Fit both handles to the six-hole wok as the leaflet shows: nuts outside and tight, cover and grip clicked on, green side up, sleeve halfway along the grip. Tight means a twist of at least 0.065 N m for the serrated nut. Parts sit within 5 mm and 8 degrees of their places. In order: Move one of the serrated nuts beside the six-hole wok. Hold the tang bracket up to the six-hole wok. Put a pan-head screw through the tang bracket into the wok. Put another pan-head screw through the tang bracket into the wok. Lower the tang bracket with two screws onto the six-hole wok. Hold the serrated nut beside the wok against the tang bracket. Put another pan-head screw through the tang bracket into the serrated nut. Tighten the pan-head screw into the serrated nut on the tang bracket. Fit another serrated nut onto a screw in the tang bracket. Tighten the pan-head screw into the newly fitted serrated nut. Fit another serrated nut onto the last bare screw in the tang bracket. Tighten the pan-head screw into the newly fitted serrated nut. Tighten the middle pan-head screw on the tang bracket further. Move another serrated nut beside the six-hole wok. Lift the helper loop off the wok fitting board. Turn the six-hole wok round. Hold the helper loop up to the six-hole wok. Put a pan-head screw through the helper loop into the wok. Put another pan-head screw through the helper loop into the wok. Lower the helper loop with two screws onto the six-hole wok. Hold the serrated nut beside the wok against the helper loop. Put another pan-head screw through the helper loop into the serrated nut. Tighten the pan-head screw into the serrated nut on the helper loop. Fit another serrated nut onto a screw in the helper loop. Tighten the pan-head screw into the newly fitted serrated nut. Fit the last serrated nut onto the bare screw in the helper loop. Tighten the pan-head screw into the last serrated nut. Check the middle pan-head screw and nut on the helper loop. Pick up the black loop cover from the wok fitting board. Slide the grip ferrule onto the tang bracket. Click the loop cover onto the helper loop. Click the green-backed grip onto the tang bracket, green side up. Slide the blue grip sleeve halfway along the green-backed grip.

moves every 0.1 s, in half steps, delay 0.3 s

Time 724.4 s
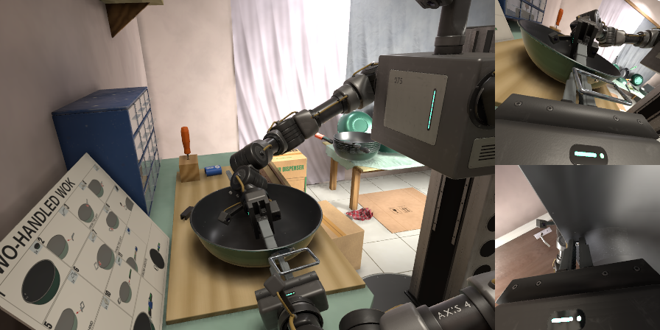C521 R509597379522528407511594531012e527571497 L509599377483499599596477517007e588564320

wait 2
R499500503
R499498507499498507500
R499498507491488542500
R497498503480476580500
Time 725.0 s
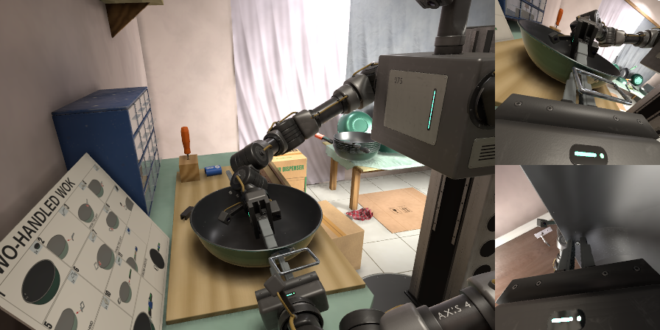C521 R509597379522528407511595531012e527571497 L510599377483499599596477516007e588564320

R498498501475468602500
R500500500474468605500
R500500500472468606500
R500500500472468606500
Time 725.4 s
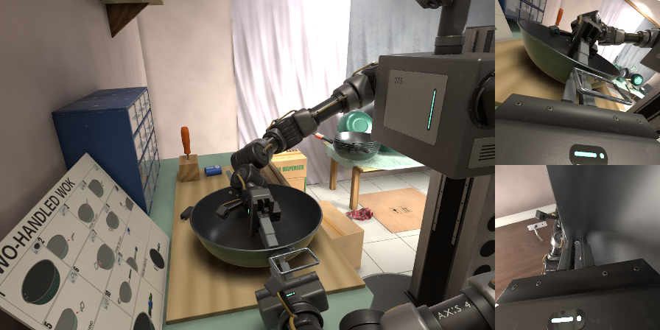C521 R508597380522528407482595525012e526569499 L510599377483499599596477516007e588564320

R500500500474468605500
R500500500474468605500
R499500503473468603500
R501500502474468605500
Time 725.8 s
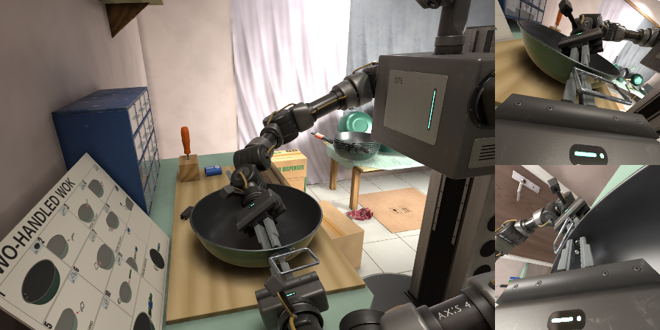C521 R508597380522528407418558498012e523563501 L510599377483499599596477516007e588564320

R500500500474468605500
R500500500472468606500
R498500501472468606500
R500500500474468605500
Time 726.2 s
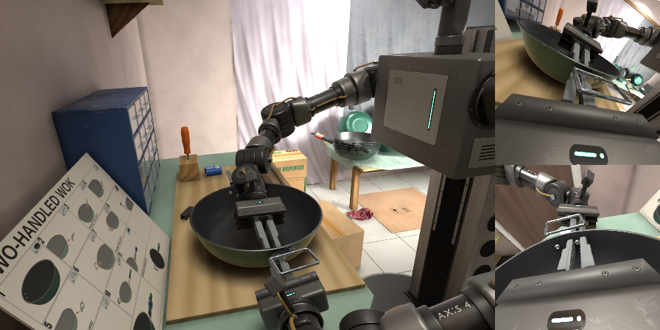C521 R508597380522528407405485473012e521557501 L510599377483499599596477516007e588564320

R500500500474468605500
R502500499475470598500e501468478
R500500496483480563500
R501502493494492525500
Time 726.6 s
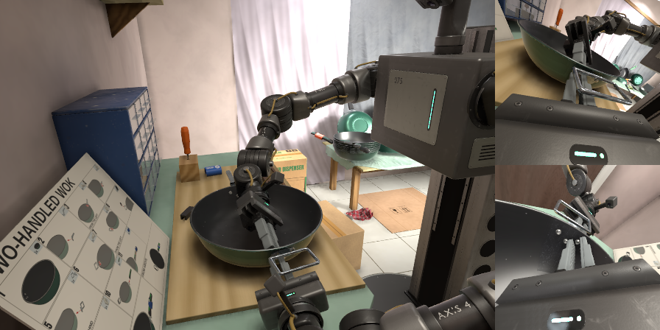C521 R508597380522528407441427464012e520551499 L510599377483499599596477516007e588564320

hold
hold
R500500500500500500488
hold
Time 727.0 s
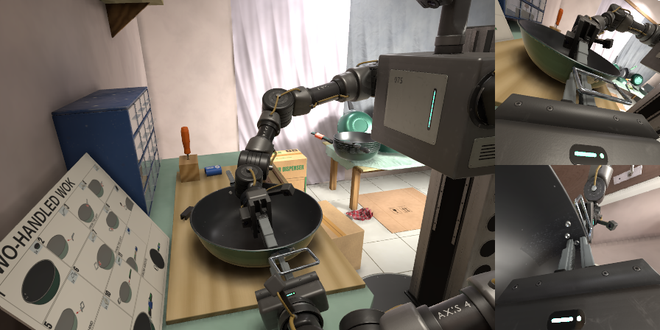C521 R509597379523528407496405470012e520547495 L510599377483499599596477516007e587564320

hold
hold
R500500500501502493500
R500500500511514457500
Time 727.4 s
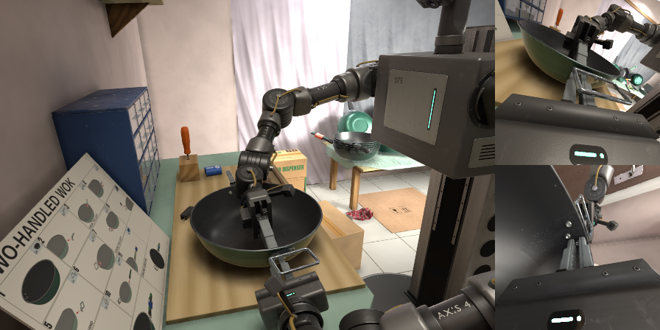C521 R509597379522528407497405470008e520547495 L510599377483499599596477516007e587564320

R500500500520524420500
R500500500525530398500
R500498500526532395500
R502498499527532393500
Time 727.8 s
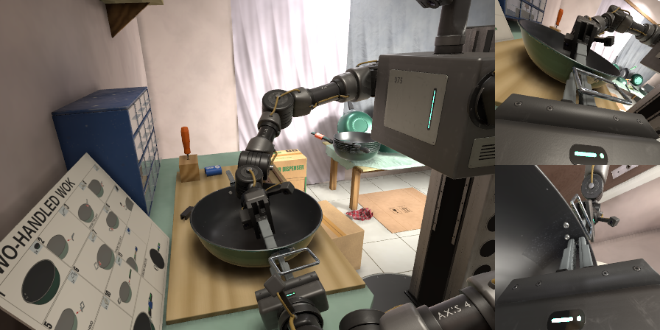C521 R509597379522529407477409467008e520548496 L509599377483499599596477516007e587564320

R502498499526532395500 L501500502
R500498500526532395500
R500498500526532395500
R500498500526534393500
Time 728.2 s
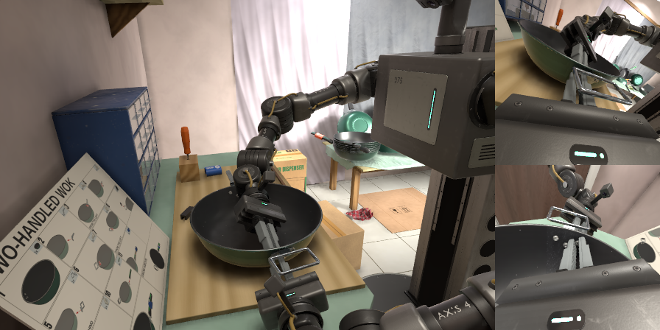C521 R509597379523529407416457466008e521553498 L509599377483499599596477517007e588564320

R500498500526534393500
R500498500526532395500
R500498500525532396500 L499500503
R500498500526532393500
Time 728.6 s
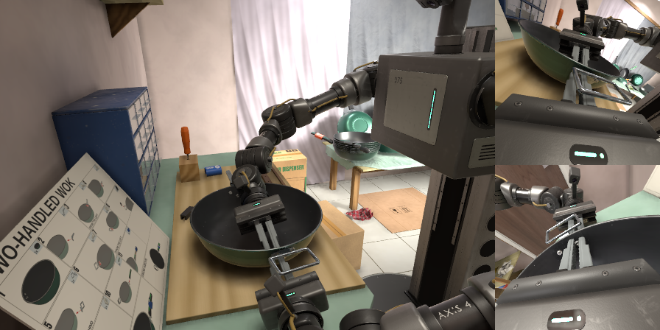C521 R509597379522529407406532488008e522559500 L510599377483499598596477517007e588563320

R500498500526532393500
R501498497526532395500
R501498497523530403500
R502498499514520436500
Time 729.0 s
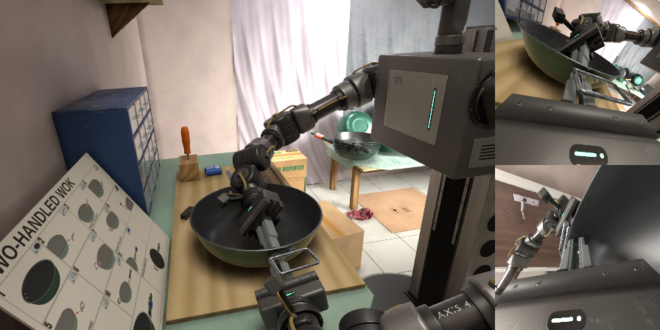C521 R509597379523529407454587515008e524565500 L509599377483499599596477517007e587563320

R500500500505508473500
hold
hold
R500500500500500500510
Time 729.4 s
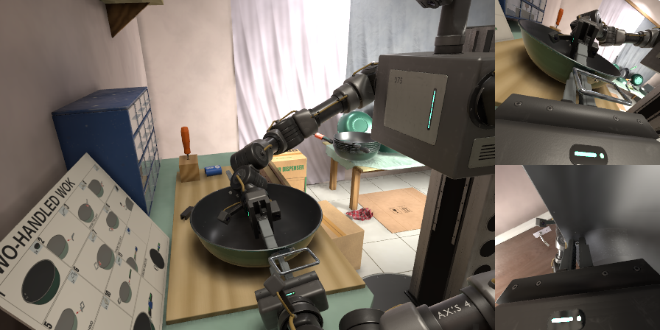C521 R509597379522528407510594531008e527570498 L509599377483499599596477517007e587563320

R500500500500500500504
hold
hold
hold
R500498504
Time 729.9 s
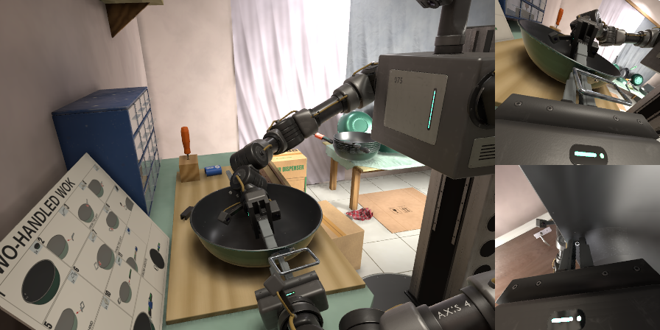C521 R509597379523528407511594531014e527570497 L509599377483499599596477517007e587563320

R499496507499498507500
R499496507488488541500
R499498503480476580500
R499500503475470602500
R500500500472468606500
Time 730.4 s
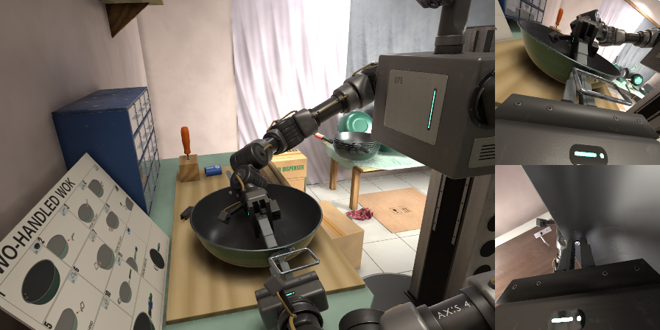C521 R509597380523529407509595531012e527570498 L509599377483499599596477516007e587563320

R500500500472468606500
R500500500472468606500
R499500503474468605500
R499500503474468605500
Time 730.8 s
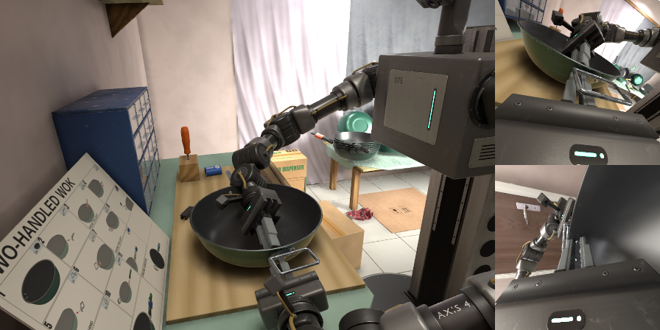C521 R509597380522528407446583512012e524565500 L509599377483499599596477516007e587563320

R500498500474468605500
R502500499474468605500
R500500500473468603500
R498500501472468606500
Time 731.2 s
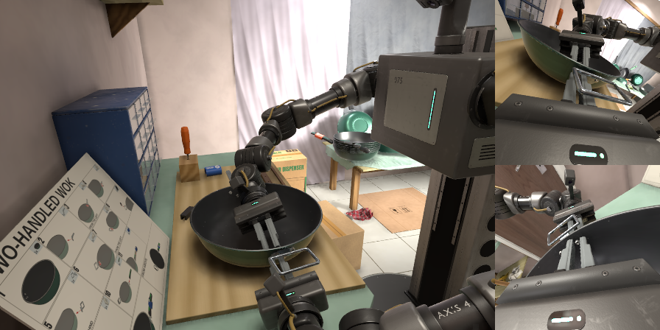C521 R508597380522528407404523484012e522559501 L509599377483499599596477516007e587563320

R498500501473468607500
R501500502472468606500
R503498501472468606500
R502500499475470598500
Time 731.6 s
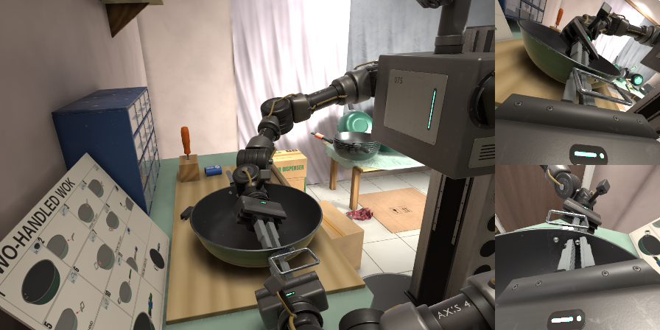C521 R508597380522528407421450466012e520553500 L509599377483499599596477516007e587563320

R500500496486480564500
R501502493494492525500
R502502495
hold
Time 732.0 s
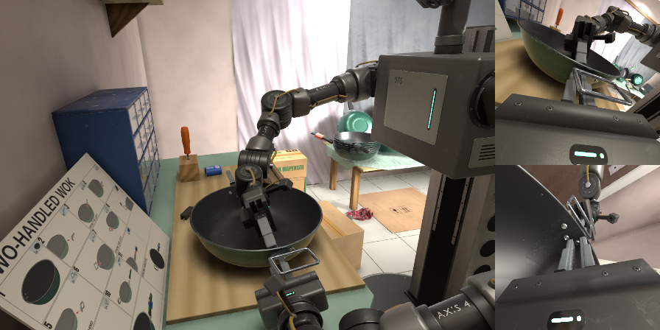C521 R509597380522528407484406468012e520548497 L509599377483499599596477516007e587563320

hold
R500500500500500500488
hold
hold
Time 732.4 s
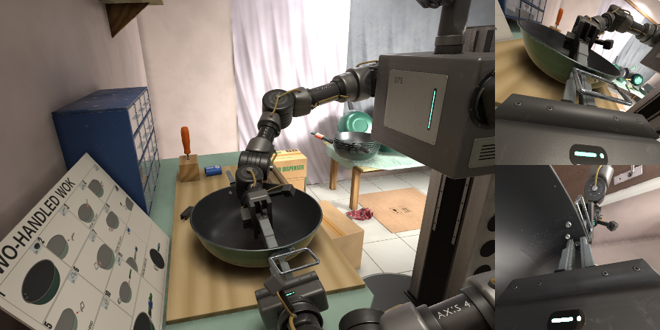C521 R509597379522528407496405470012e520548495 L509599377483499599596477516007e587563320

hold
R500498500505508478500
R500498500515520438500
R500500500523528408500
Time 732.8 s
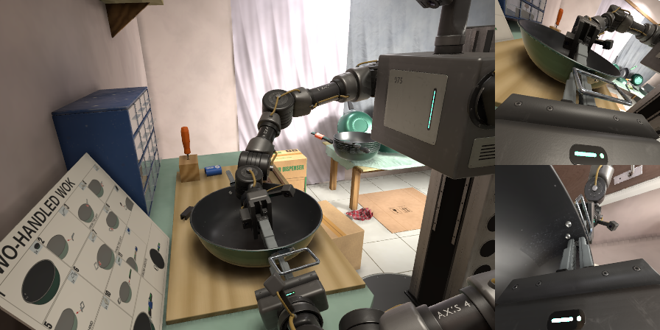C521 R509597379522528407496405470008e520548495 L509599377483499599596477516007e587563320

R500500500526530395500
R500498500526532393500
R500500500526532393500
R500500500527532393500
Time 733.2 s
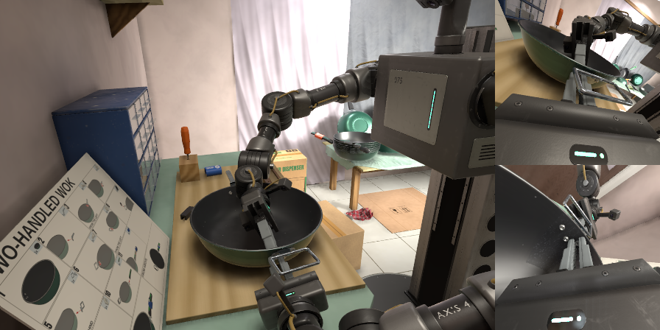C521 R509597379522529407459416465008e520550497 L509599377483499599596477516007e587563320

R500500500527532393500
R500500500527532393500
R500500500526532393500
R500500500527532393500
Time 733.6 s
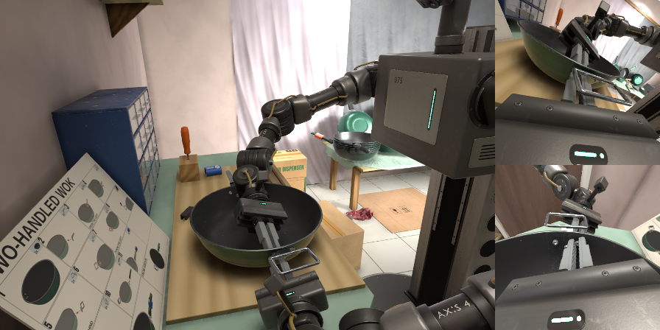C521 R509597379523528407408474470008e521556499 L509599377483499599596477516007e587563320

R500500500527532393500
R500500500528532394500
R500500500527532393500
R500500500526532393500
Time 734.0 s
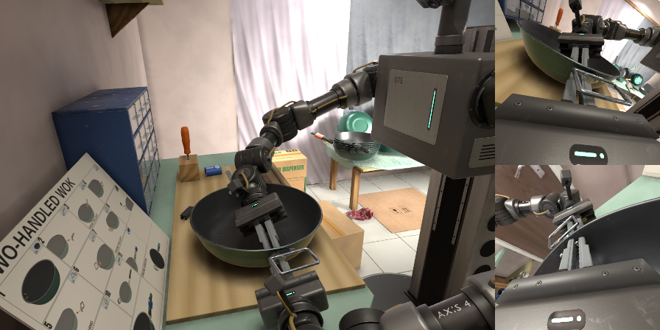C521 R509597379523528407413549494008e523562500 L510599377483499599596477516007e587563320

R500500500527532393500
R500500500520524416500
R500498500512514455500
R500498500503504488500
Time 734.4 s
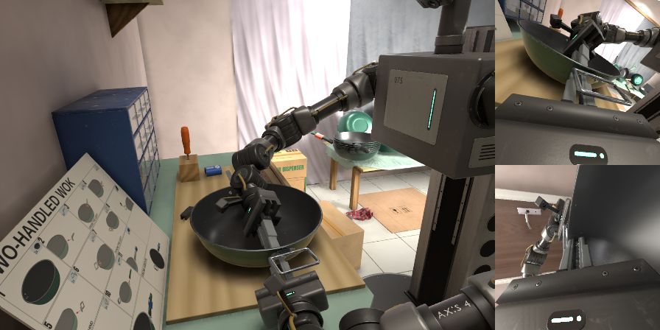C521 R509597379522529407471593522008e526568499 L509599377483499599596477517007e587563320

hold
hold
R500498500498500501510
R500498500500500500504
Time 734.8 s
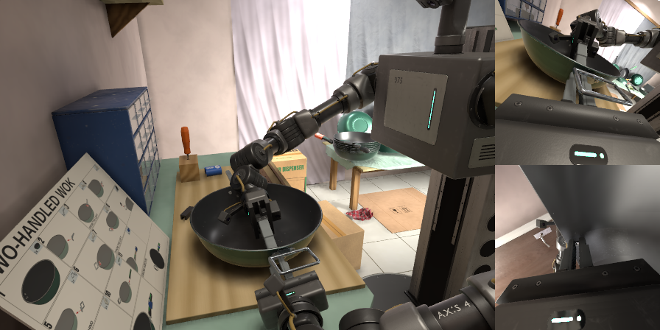C521 R509597379522529407511594532008e527570497 L509599377483499599596477517007e587563320

hold
R501502502500500500500
hold
hold
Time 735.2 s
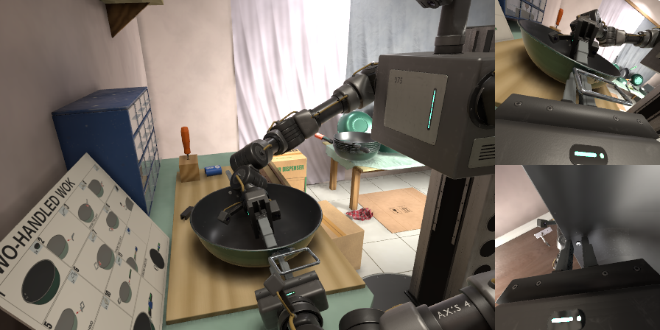C521 R508597379522528407510594531017e527570497 L509599377483499599596477517007e587563320

hold
R500498504
R499498507498498505500
R499498507490488540500
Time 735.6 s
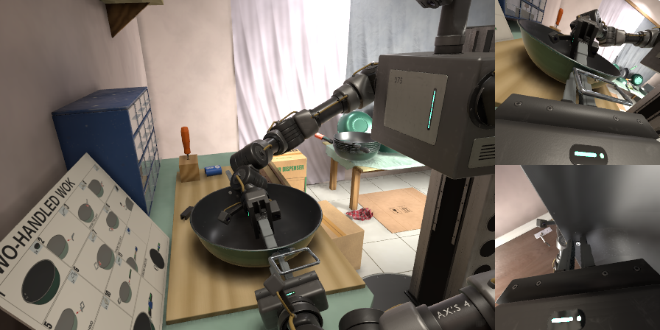C521 R509597379522528407510594531012e527570497 L509599377483499599596477516007e587563320

R499500503480476580500
R498498501475468602500
R500500500472468606500
R501500502472468606500
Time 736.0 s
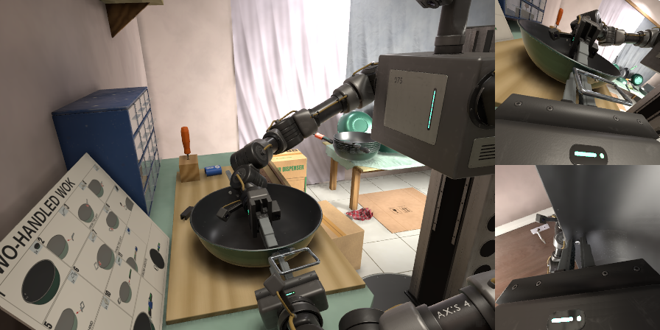C521 R508597380522528407492596527012e526570499 L509599377483499599596477516007e587563320

R501502502474468605500
R500498500472468606500
R500498500472468606500
R501500502473468607500
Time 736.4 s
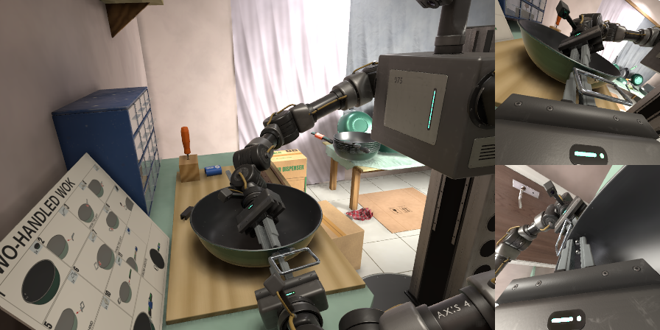C521 R508597380522528407424565502012e524565501 L509599377483499599596477516007e587563320

R501500502474468605500
R500500500474468605500
R500500500474468605500
R500500500473468607500
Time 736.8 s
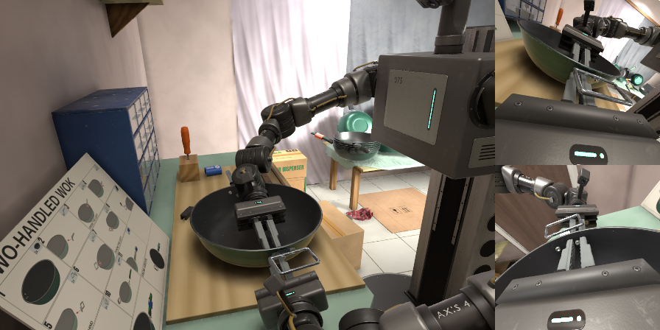C521 R508597380522528407403495475012e521558501 L509599377483499599596477516007e587563320

R500500500472468606500
R500500500472468606500
R500500500475470598500e501466478
R501502497485480562500
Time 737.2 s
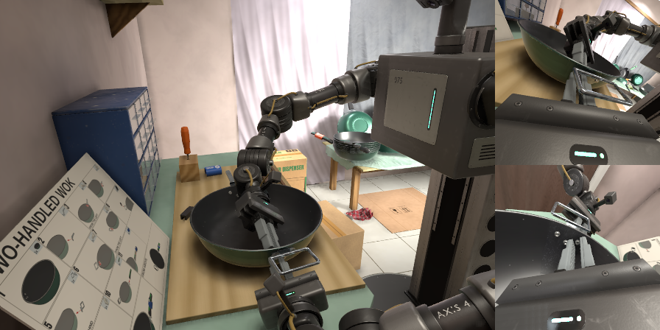C521 R508597380522529407441428464012e520552499 L509599377483499599596477516007e587563320

R501500493495492527500
R502502495
hold
R500500500499500498500
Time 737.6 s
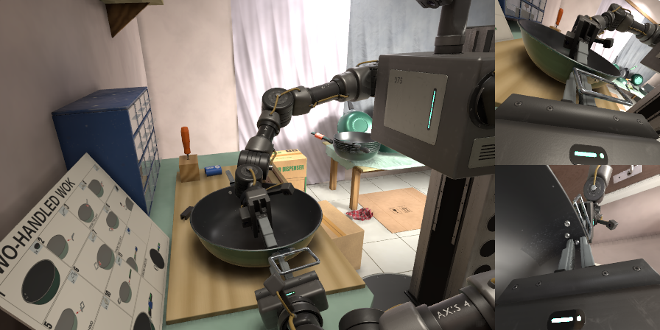C521 R509597379523528407496405470012e520547496 L509599377483499599596477516007e587563320

R500500500499500498488
hold
hold
hold
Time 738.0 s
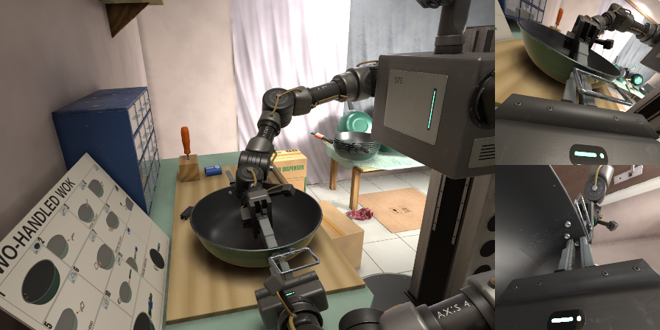C521 R509597379522528407496405470012e520547495 L509599377483499599596477516007e587563320

R500498500501502493500
R500498500510512460500
R500500500520524420500
R500500500525530398500
R500500500526532395500
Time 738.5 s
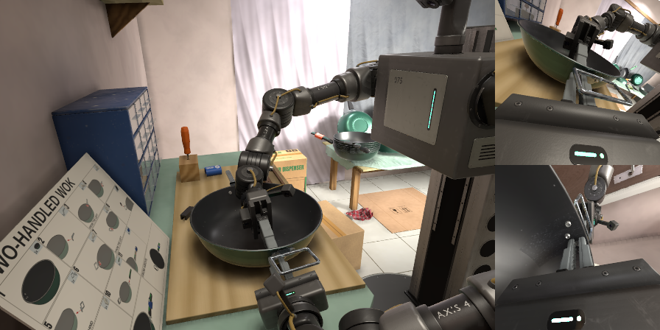C521 R509597379522528407494405470008e520547495 L509599377483499599596477516007e587563320

R500500500526532395500
R500500500526532393500
R500500500526532393500
R500500500527532393500
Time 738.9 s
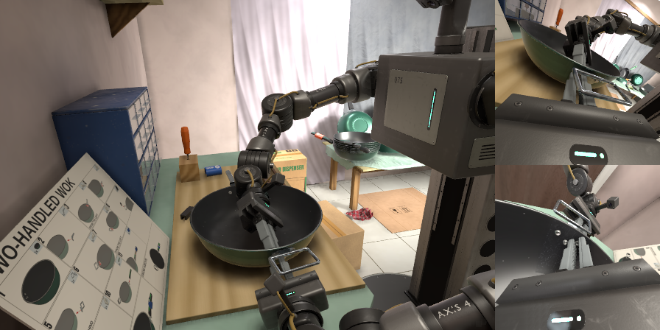C521 R509597379522528407435433464008e520552498 L509599377483499599596477517007e587563320

R500500500527532393500
R500500500527532393500
R500500500526532393500
R500500500527532393500
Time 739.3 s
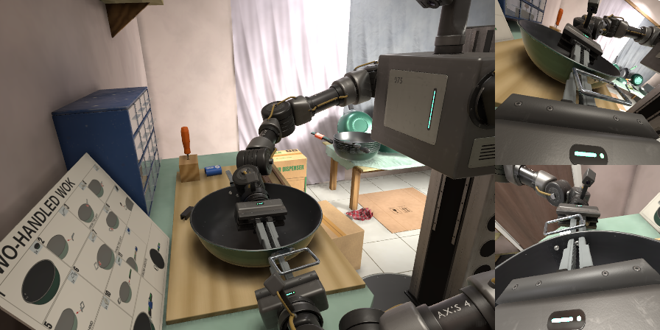C521 R509597379522528407403503478008e521557500 L509599377483499599596477516007e587563320

R500500500528532394500
R500500500527532393500
R500500500526532393500
R500500500524530401500
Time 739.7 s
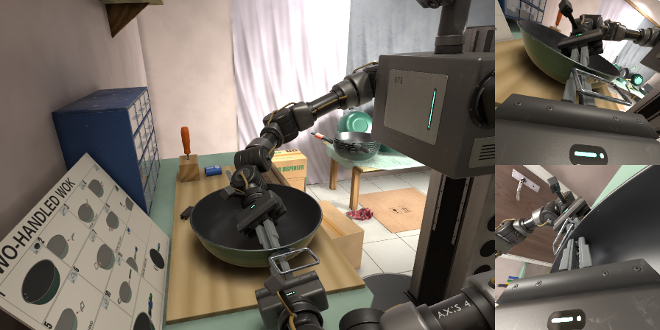C521 R509597379522528407429571504008e523564500 L509599377483499599596477516007e587563320

R500500500516520435500
R500498500506508475500
hold
hold
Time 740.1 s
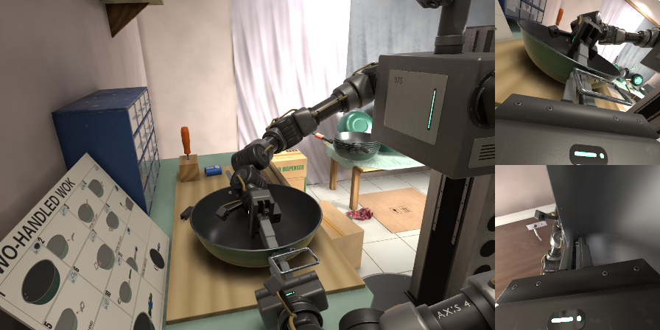C521 R509597379522528407499596529008e526569498 L509599377483499599596477517007e587563320

R500498500500500500510
R500498500500500500504
hold
hold
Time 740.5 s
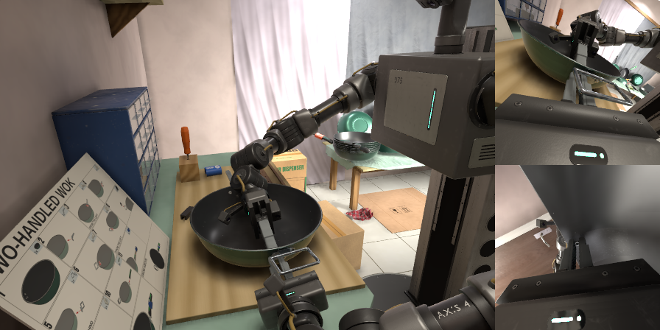C521 R509597379522529407510594531008e527570498 L509599377483499599596477517007e587563320

hold
R500500504
R499498507496498506500
R499498507488486541500
